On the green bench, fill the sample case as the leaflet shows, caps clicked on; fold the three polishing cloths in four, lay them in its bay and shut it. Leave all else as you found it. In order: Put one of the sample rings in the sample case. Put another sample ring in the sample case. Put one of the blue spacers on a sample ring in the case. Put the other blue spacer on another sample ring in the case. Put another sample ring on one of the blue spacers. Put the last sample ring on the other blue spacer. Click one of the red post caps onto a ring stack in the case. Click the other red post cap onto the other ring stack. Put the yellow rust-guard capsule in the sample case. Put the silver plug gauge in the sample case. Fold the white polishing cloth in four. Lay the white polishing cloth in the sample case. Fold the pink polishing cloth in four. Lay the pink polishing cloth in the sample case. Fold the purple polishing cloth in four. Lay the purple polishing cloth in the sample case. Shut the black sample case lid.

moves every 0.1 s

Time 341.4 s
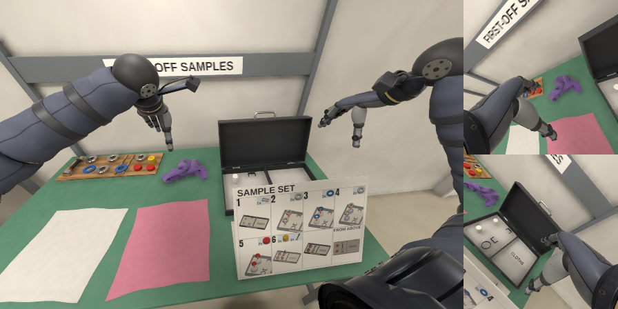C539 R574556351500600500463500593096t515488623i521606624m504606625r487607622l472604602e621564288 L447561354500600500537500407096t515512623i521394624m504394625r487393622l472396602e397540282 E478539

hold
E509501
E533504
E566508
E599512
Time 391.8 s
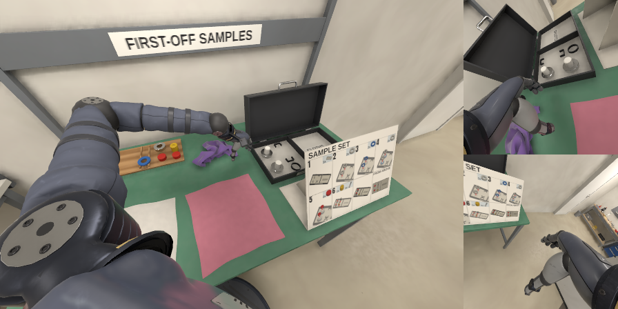C545 R640553241500600500552500585096t515488623i521606624m504606625r487607622l472604602e617562167 L503617373501600500430501428078t515499624i524407625m507406625r490460566l479460559e411550338 E532546

L448501503500485501500e464497478
L449501504499485501500
L449501504499485500500
L449501504500485500500
L449501505500484501500
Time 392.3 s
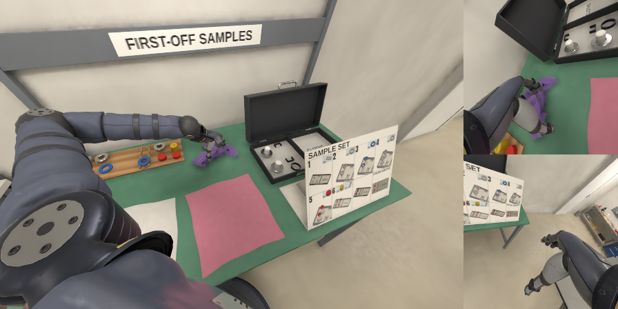C545 R640553241500600500552500585096t515488623i521606624m504606625r487607622l472604602e617563167 L475618375500600500453501411078t515499624i524407625m507406625r490460566l479460559e392549324 E532546

L448501505500484501500
L449502505500485500500
L449502506500485500500
L449502506500485500500
L449502505500485501500
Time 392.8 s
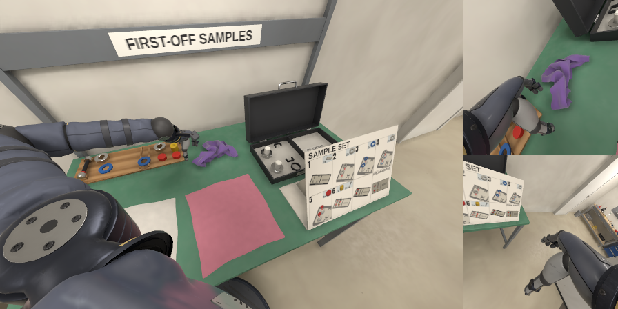C545 R640553241500600500552500585096t515488623i521606624m504606625r487607622l472604602e617563167 L447619378500600501481501402078t515499624i524407625m507406625r490460566l479460559e380549309 E532546

L449503505500485501500
L449503505500484500500
Re500501500 L449503505500484500500e490502478
L449503505500484500500
L449504505500484500500
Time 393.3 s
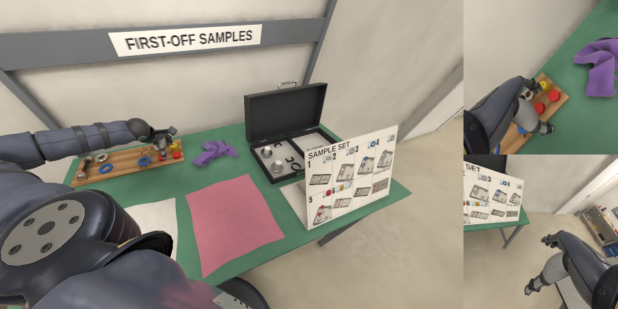C545 R640553241500600500552500585096t515488623i521606624m504606625r487607622l472604602e618563167 L419621381500600500511500401078t515499624i524407625m507406625r490460566l479460559e374549296 E532546

L449505504500485501500
L450507503500487501500
L450511502500490500500e496500488
Re500501500 L452517501501491500500e497502490
L457522501501491501500e500503496
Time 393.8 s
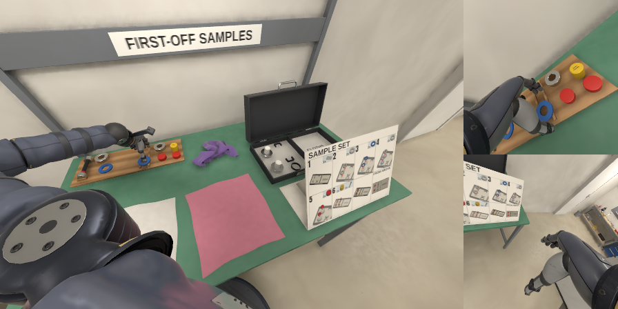C545 R640553241500600500552500585096t515488623i521606624m504606625r487607622l472604602e618562167 L395626382500600501530501405078t515499624i524407625m507406625r490460566l479460559e371548289 E532546

L471528501501493501500
L486531501501495501500
L495527501
L499519500
L500510499
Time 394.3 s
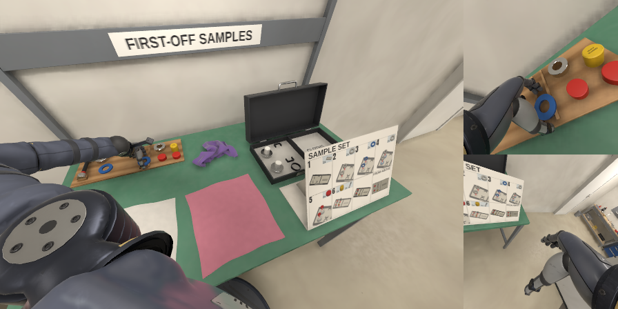C545 R640553241500600500552500585096t515488623i521606624m504606625r487607622l472604602e617563167 L386640383499600502537503407078t515499624i524407625m506406625r490460566l479460559e373549294 E532546

hold
Lm500501501
hold
L500504500m500502501
hold
hold
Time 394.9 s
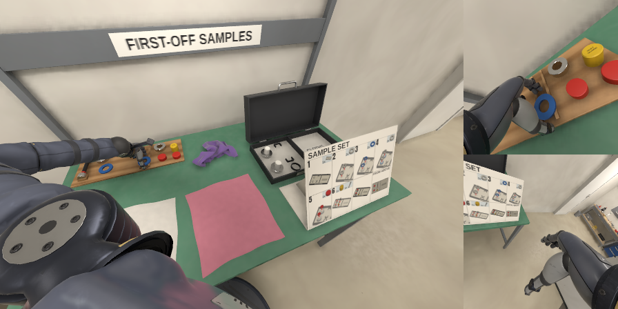C545 R640553241500600500552500585096t515488623i521606624m504606625r487607622l472604602e617563168 L386640383498600503537504407078t515499624i524407625m506406625r490460566l479460559e373549295 E532546

hold
L500504500498501499500
hold
L500505499498501499500
hold
L501505499498501499500
hold
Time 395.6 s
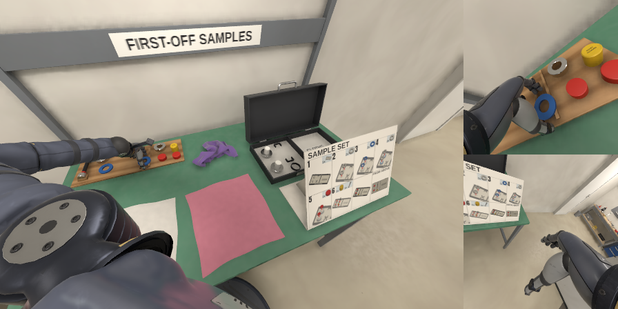C545 R640553241500600500552500585096t515488623i521606624m504606625r487607622l472604602e617563168 L386640383498600503536503407078t515499624i524407625m506406625r490460566l479460559e373549295 E532546

L501506500498502498500
Lm501502502
hold
L501506499498501499500m502501502
L501507499497502499500
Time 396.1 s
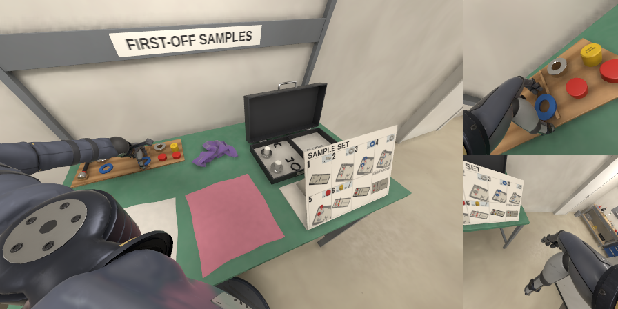C545 R640553241500600500552500585096t515488623i521606624m504606625r487607622l472604602e617563168 L386640383498600503535504406078t515499624i524407625m505407625r490460566l479460559e373549295 E532546

hold
hold
L501508500498502498500m502501501
hold
L502508500
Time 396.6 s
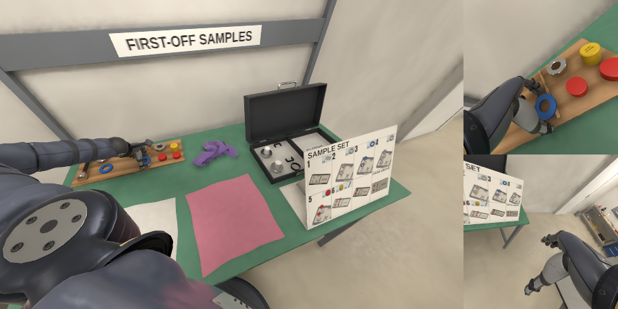C545 R640553241500600500552500585096t515488623i521606624m504606625r487607622l472604602e617563168 L386640384498600503533504406077t515499624i524407625m506407625r490460566l479460559e373549295 E532546

L502508500497501498500m503500502
L502508500497502498500
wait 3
Lm503499502
hold
hold
L503507500
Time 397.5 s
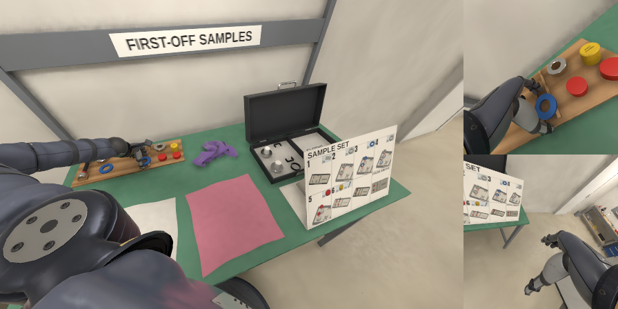C545 R640553241500600500552500585096t515488623i521606624m504606625r487607622l472604602e617563168 L385640384498600504532504405077t515499624i524407625m506407625r490460566l479460559e373549295 E532546

L503506500m504498501
L502504501m502499500
L500497501m499500499
L500495499499501500500m498500499
L501494498m498500499
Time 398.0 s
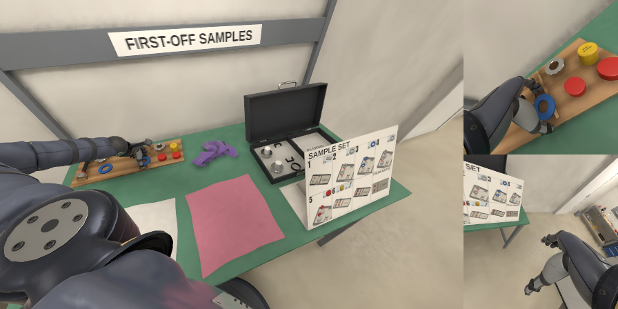C545 R640553241500600500552500585096t515488623i521606624m504606625r487607622l472604602e618563167 L386640383500600501531501405078t515499624i524407625m508406626r490460566l479460559e373549294 E532546

hold
L500500500501500500500m499500500
L500502501
R500500500 L500503500
hold
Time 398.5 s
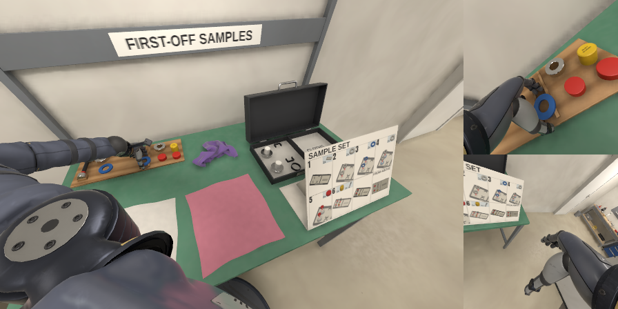C545 R640553241500600500552500585096t515488623i521606624m504606625r487607622l472604602e618563167 L387640383500600502530502405078t515499624i524407625m506406625r490460566l479460559e373549294 E532546

L500502500
hold
hold
hold
Lt500494500i500505500m500505500
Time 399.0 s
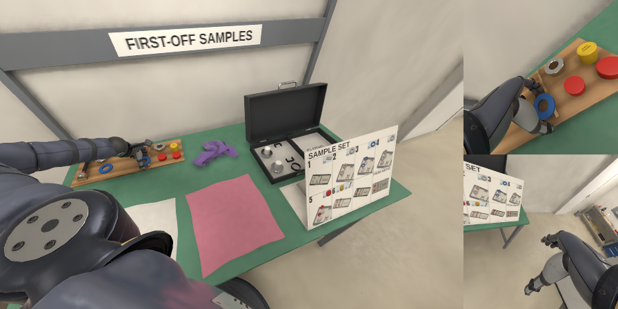C545 R640553241500600500552500585096t515488623i521606624m504606625r487607622l472604602e618563167 L387640383500600502530502405078t515499624i524407625m506407625r490460566l479460559e373549294 E532546

hold
Lt500494500i500505500m500505500
Lt500495500i500505500m500505500
Lt500495500i500505500m500505500
Lt500495500i500505500m500505500
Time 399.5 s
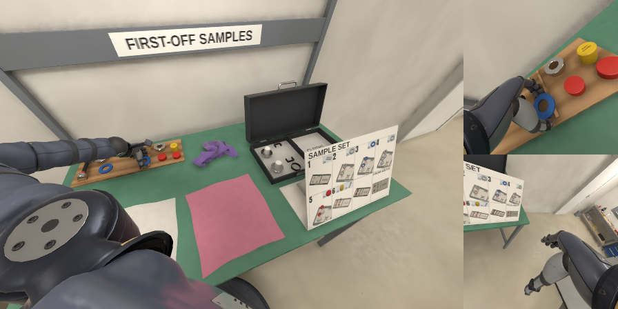C545 R640553241500600500552500585096t515488623i521606624m504606625r487607622l472604602e618563167 L387640383500600502530502405060t515490624i524415625m506415625r490460566l479460559e373549294 E532546

Lt500495500i500505500m500505500
Lt500496500i500505500m500505500
Lt500501500i500505500m500505500
Lt500498500i500501500m500501500
Lt500491500i499502500m500502499r500499498l500500499
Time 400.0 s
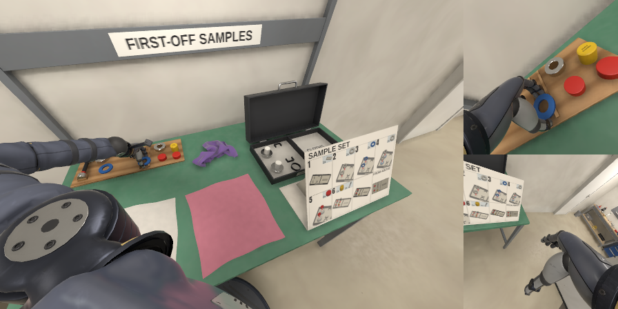C545 R640553241500600500552500585096t515488623i521606624m504606625r487607622l472604602e618563167 L387640383500600502530502405056t515490624i524419625m506419626r490460566l479460559e373549294 E532546

Lt501484499i499504500m500504499r500500497l500500497
Lt501484498i499506499m500506498
Lt501485498i499508499m500508498r500500497
Li499509499r500500497l501500498
Lm500508499l501499498
Lr500500497l501499498
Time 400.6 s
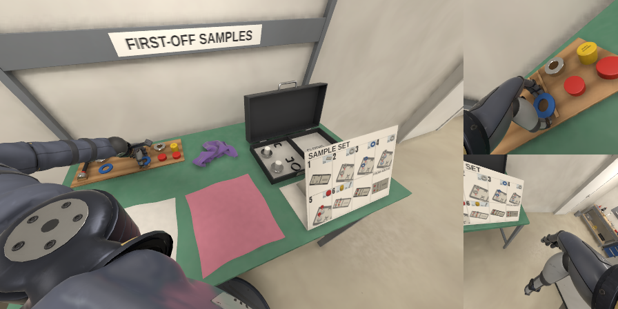C545 R640553241500600500552500585096t515488623i521606624m504606625r487607622l472604602e618563167 L387640383500600502530502405053t515487624i524419625m506419625r490460561l479460555e373549294 E532546

L500495500l500500498
L500486500500501500500
L502476499500502500500r500499497l500500498
L507468500500505500500e495499485
L519468501500507500500
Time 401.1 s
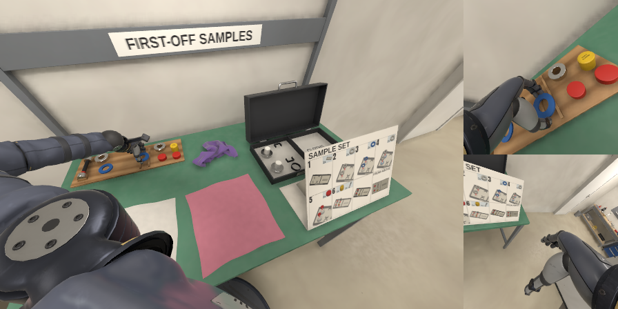C545 R640553241500600500552500585096t515488623i521606624m504606625r487607622l472604602e618563167 L388631383499600502527502404053t515487624i524419625m506419625r491459557l479460552e371548289 E532546

L534474503500507500500m500507499r499499499l500499499
L545481505500507500500
L549486506500507500500
L550491505500507500500t500485498r500498499l500499499
L550494505500508500500
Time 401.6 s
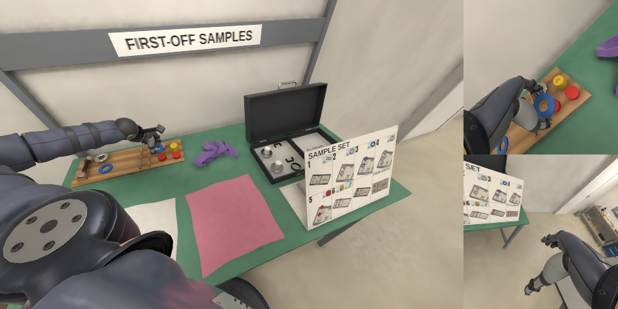C545 R640553241500600500552500585096t515488623i521606624m504606625r487607622l472604602e617563167 L411621385499600502514502401053t515487624i524419625m506419625r490458556l478459551e373548294 E532546

L550496505500509500500
L550498505500509500500
L551499506500510500500
L550499507500510500500
L550499507500510500500
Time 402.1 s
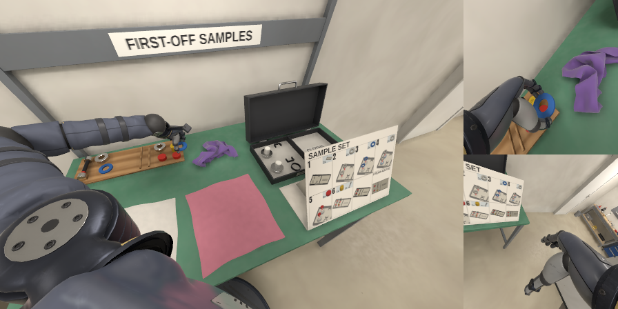C545 R640553241500600500552500585096t515488623i521606624m504606625r487607622l472604602e618563167 L438620388499600502496502400053t515487624i524419625m506419625r490457556l478458551e380549309 E532546

L550499506500510499500
L550499506500510499500
L550499507500510500500
L550499507500510500500e528499530
L550499507500510500500
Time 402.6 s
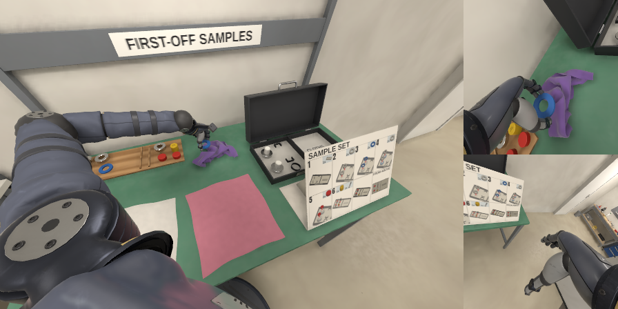C545 R640553241500600500552500585096t515488623i521606624m504606625r487607622l472604602e618563167 L465620392500600502477502403053t515487624i524419625m506419625r490457556l478458551e393550325 E532546

L550498507500510500500
L550500505500510500500
L550500505500510499500
L550500505500510499500e535500521
L550499505501510500500e538499520
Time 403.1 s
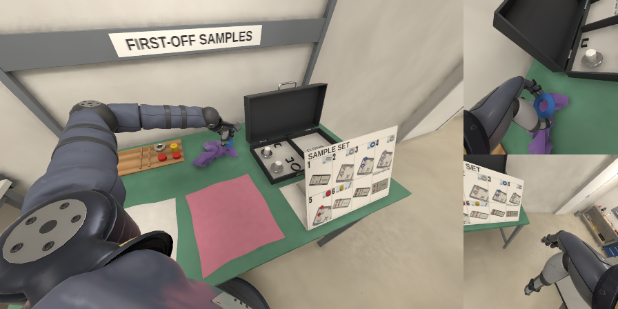C545 R640554241500600500552500585096t515488623i521606624m504606625r487607622l472604602e618563167 L493620395501600501459501409053t515487624i524419625m506419625r490457556l478458551e412551338 E532546

L550499505501510500500e539498518
L550501504500509500500e539500515
L550504503500508499500
L550509501500508500500
L549512501501508500500
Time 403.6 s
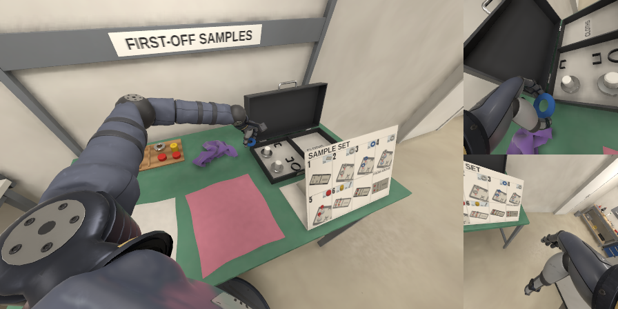C545 R640553241500600500552500585096t515488623i521606624m504606625r487607622l472604602e618563167 L520621397500600501444501417053t515487624i524419625m506419625r490457556l478458551e434552346 E532546

L545512501501507499500
L538512500501505499500
L530510500500504500500
L522507500500503500500
L514504500501502499500e514500500
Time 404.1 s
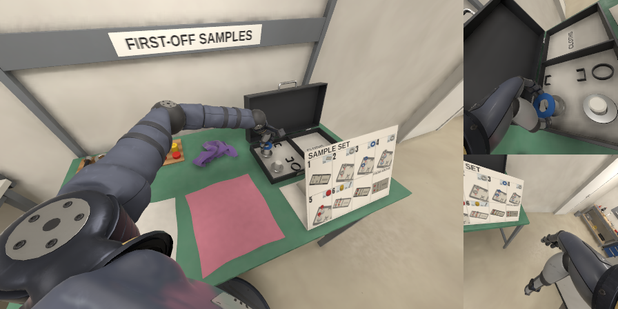C545 R640553241500600500552500585096t515488623i521606624m504606625r487607622l472604602e617563167 L539627397501600501437501423053t515487624i524419625m506419625r490457556l478458551e452557347 E532546

L506502499e506497500
Le501498500
L500499500500500500500
hold
hold
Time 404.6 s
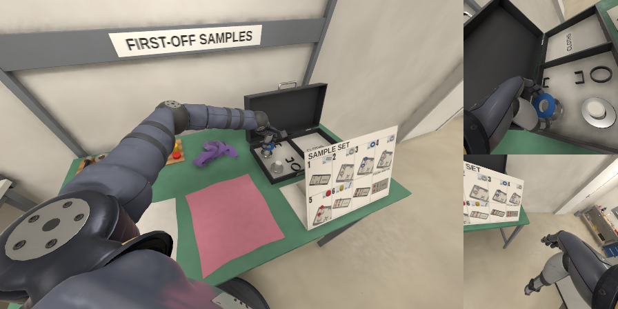C545 R640554241500600500552500585096t515488623i521606624m504606625r487607622l472604602e617563167 L541628397501600502436502423053t515487624i524419625m506419625r490457556l478458551e454556347 E532546

L500500500
L499501501
L499503501
L500504501
L501504500
L500505500
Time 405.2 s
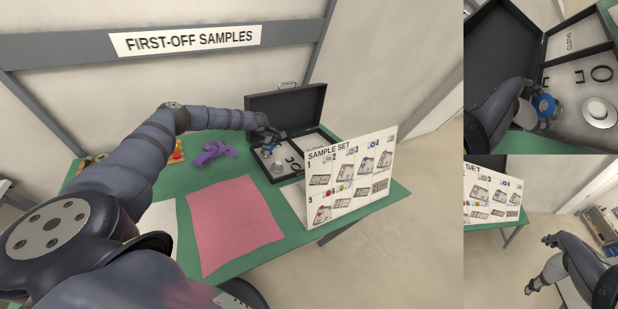C545 R640554241500600500552500585096t515488623i521606624m504606625r487607622l472604602e617563167 L541629397501600502436502423053t515487624i524419625m506419625r490457556l478458551e454557347 E532546

L500506500
L500506500
L500505500
L499505500
L499505500
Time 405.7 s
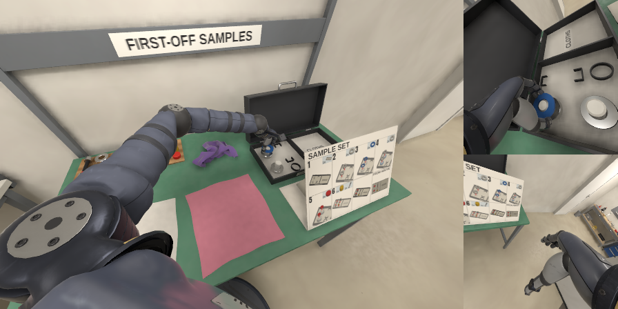C545 R640554241500600500552500585096t515488623i521606624m504606625r487607622l472604602e617563167 L541632397501600502436502423053t515487624i524419625m506419625r490457556l478458551e455559347 E532546

L500505500
L500506500
L500506500
L500506500
L500505500
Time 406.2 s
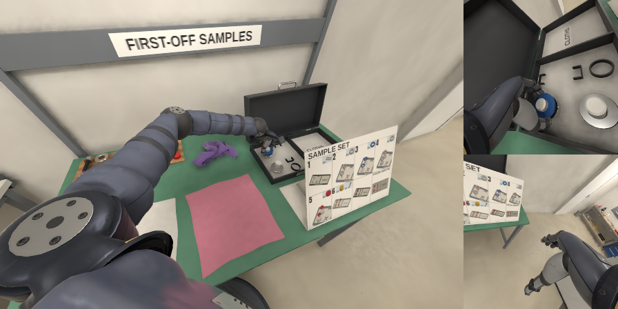C545 R640554241500600500552500585096t515488623i521606624m504606625r487607622l472604602e617563167 L541636397501600502436502423053t515487624i524419625m506419625r490457556l478458551e455561346 E532546

L500505500
L500505500
L500505500
L500504500
L500504500
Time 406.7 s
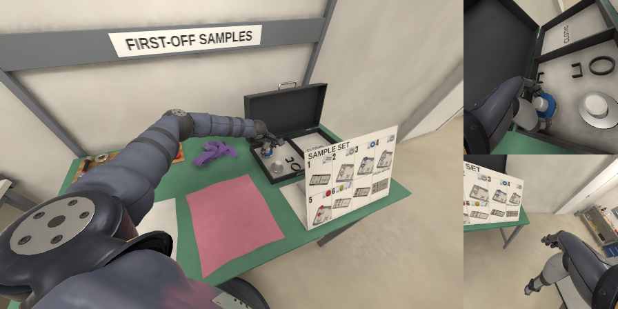C545 R640554241500600500552500585096t515488623i521606624m504606625r487607622l472604602e617563167 L541638397501600502436502423053t515487624i524419625m506419625r490457556l478458551e456562346 E532546

hold
L500501500
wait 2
Lt501489499i500506500m500505499
Lt500496500i500502500m500502500
Lt500501500i500499500m500499500
Lt500502500i500498500m500498500
Lt500503500i500497500m500497500
L499501500t500504500i500496500m500496500
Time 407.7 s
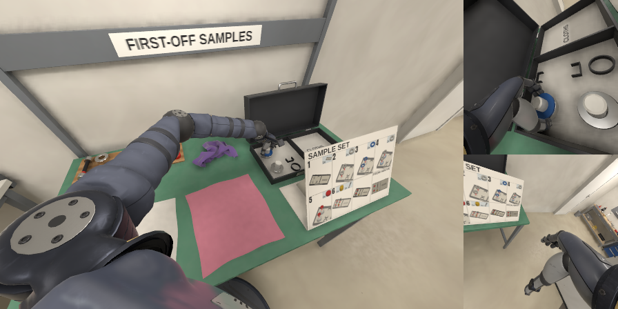C545 R640554241500600500552500585096t515488623i521606624m504606625r487607622l472604602e617563167 L541639397501600502436502423057t514489624i524417625m506417625r490457556l478458551e456563346 E532546

Lt500510500i500491500m500490500r500502504l500502504
Lr500501503l500501503
Lt501506500m500494500r500502507l501502506
Lr500500504l500500503
Lr500500504l500500503
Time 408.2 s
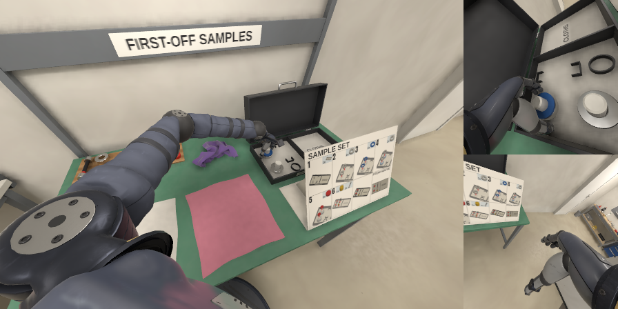C545 R640554241500600500552500585096t515488623i521606624m504606625r487607622l472604602e617563167 L541639397501600502436502423076t515499624i524408625m506408626r490459562l479460556e456563346 E532546

Lr500500502l500500502
Lr500500502
hold
Lr500500502l500500501
L500498500r500501501
L500490500r500501501
L500480500l501501501
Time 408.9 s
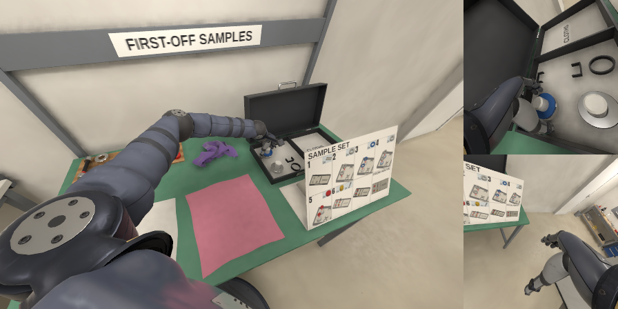C545 R640554241500600500552500585096t515488623i521606624m504606625r487607622l472604602e617563167 L541637397501600502436502423076t515499624i524408625m506408626r490459566l478460559e456562346 E532546

L499470499
L494465499500499500500
L478470499499497501500e475480502
L460480498499496501500e461483500
L451488497499497500500e454489497
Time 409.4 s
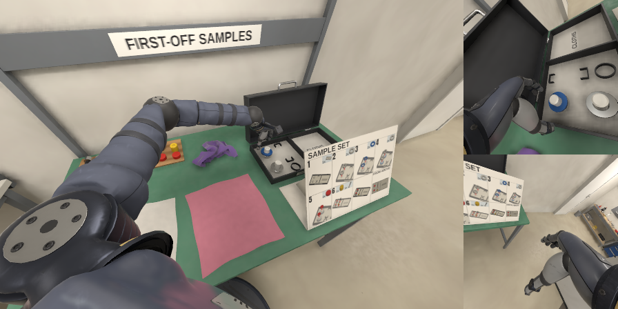C545 R640553241500600500552500585096t515488623i521606624m504606625r487607622l472604602e617563167 L532622397500600502439501421076t515499624i524408625m506408626r490460566l479461560e444553347 E532546

L448492497499497500500e454492494
L449495497
L450496496499498501500
L450496496499497501500
L449498496499497500500
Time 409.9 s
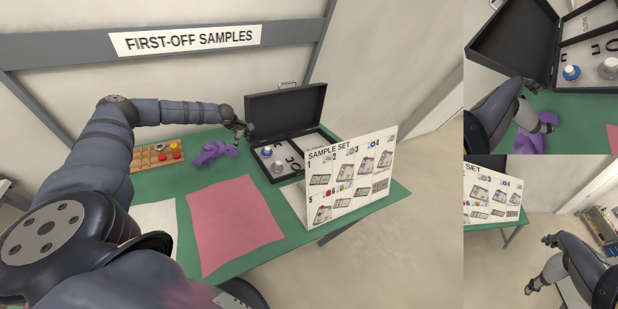C545 R640553241500600500552500585096t515488623i521606624m504606625r487607622l472604602e617563167 L504619395500600501443501418076t515499624i524408625m506408626r490460566l479461560e419550342 E532546

L449500495499497500500
L449500494500496500500
L449500494500496500500
L449500494500496501500
L450501493499496501500
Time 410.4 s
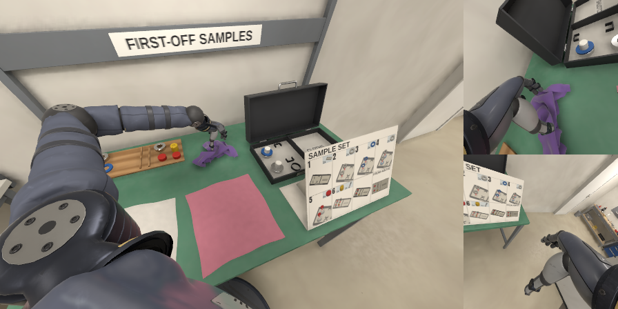C545 R640553241500600500552500585096t515488623i521606624m504606625r487607622l472604602e618563167 L477619392500600501449501414076t515499624i524408625m506408626r490460566l479461560e398550329 E532546

L450501493499496500500
L449501493500496500500
L449500493500496500500
L450500492499495500500
L450501492500495500500
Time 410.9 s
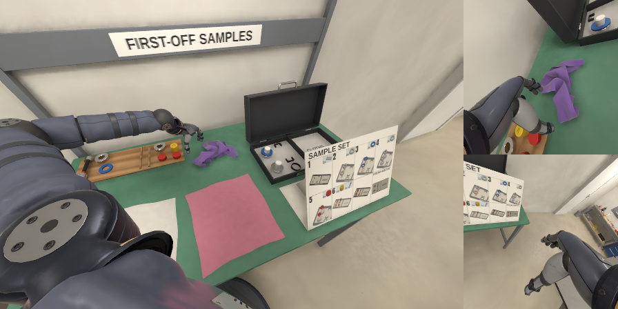C545 R640553241500600500552500585096t515488623i521606624m504606625r487607622l472604602e618563167 L449619388500600500456500410076t515499624i524408625m506408626r490460566l479461560e383549312 E532546

L450501492500496500500
Re500500500 L450501493500496500500e483501468
L449501493500496500500e485503469
L450501492500496500500e487502470
L450502492499496501500
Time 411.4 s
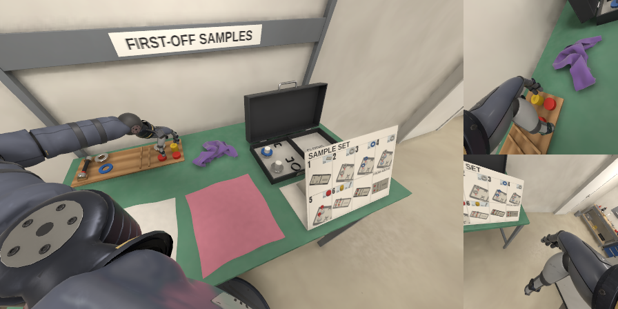C545 R640553241500600500552500585096t515488623i521606624m504606625r487607622l472604602e618563167 L422620384500600501463501407076t515499624i524408625m506408626r490460566l479461560e373549295 E532546

L450502492499496501500
L450501492500496500500
L449501492500496500500
L449502492500496500500e496504481
L449502492500495500500e496506481
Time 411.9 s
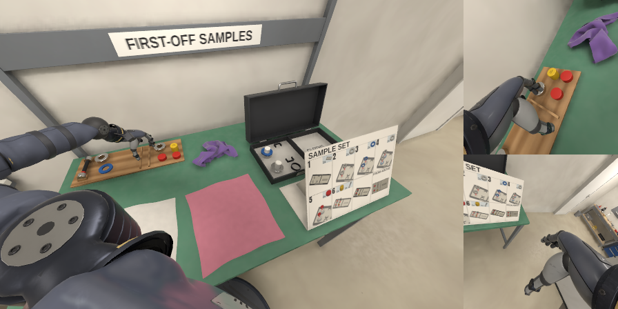C545 R640553241500600500552500585096t515488623i521606624m504606625r487607622l472604602e618563167 L394621379500600500470500405076t515499624i524408625m506408626r490460566l479461560e370549282 E532546

L450502493500495500500e497506484
L450502493500496500500e498506489
L450503494500497500500e500509492
L450504494500497500500e500511496
L450508493501497501500e500512500
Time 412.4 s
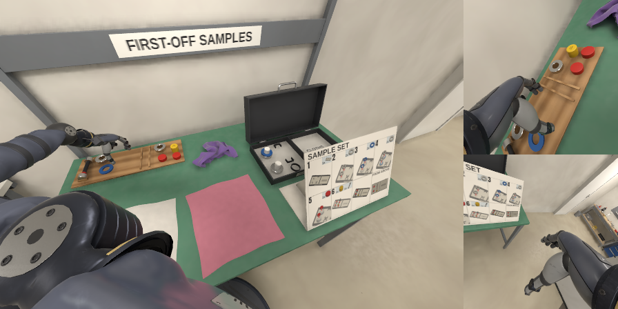C545 R640554241500600500552500585096t515488623i521606624m504606625r487607622l472604602e617563167 L367623376501600500477501403076t515499624i524408625m506408626r490460566l479461560e369554277 E532546

L450512493501497501500
L453515495501497500500
L457521495500497500500
L471526497
L485530498501499501500
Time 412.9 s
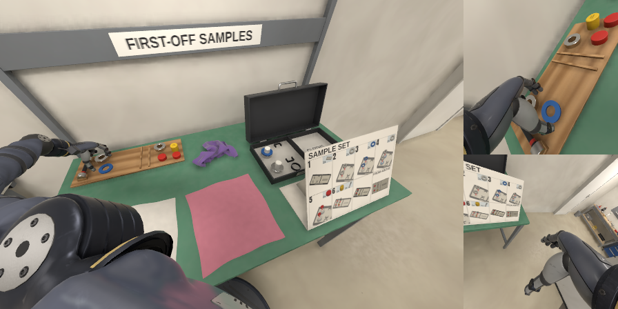C545 R640553241500600500552500585096t515488623i521606624m504606625r487607622l472604602e618563167 L344632373501600501482501402076t515499624i524408625m506408626r490460566l479461560e371562281 E532546

L495526500501499501500
L499519499
L501510500
hold
L500500500
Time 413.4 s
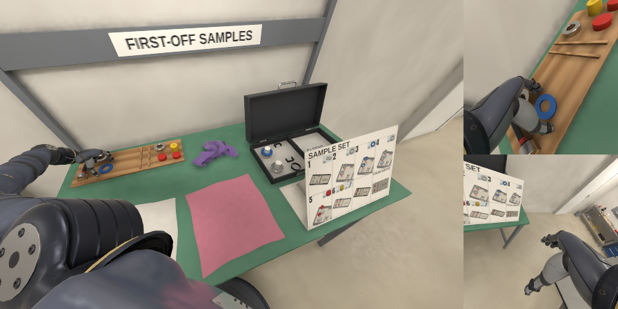C545 R640553241500600500552500585096t515488623i521606624m504606625r487607622l472604602e618563167 L343641373500600502483502402076t515499624i524408625m506408626r490460566l479461560e372567284 E532546

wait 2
L500501500
L500503500
L500503500
L500503499
L500504499t500499500
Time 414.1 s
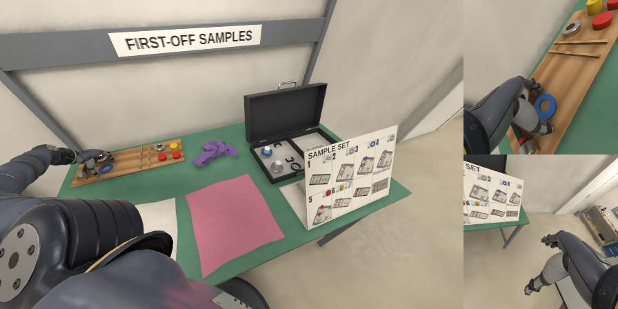C545 R640553241500600500552500585096t515488623i521606624m504606625r487607622l472604602e617563167 L343641373500600502483502402076t515499624i524408625m506408626r490460566l479461560e372567284 E532546

L500505500
hold
L499505499
hold
Lt501498501
Lt501494501i500504500m500504500
Li500505500m500505500
Lt501495500i500505500
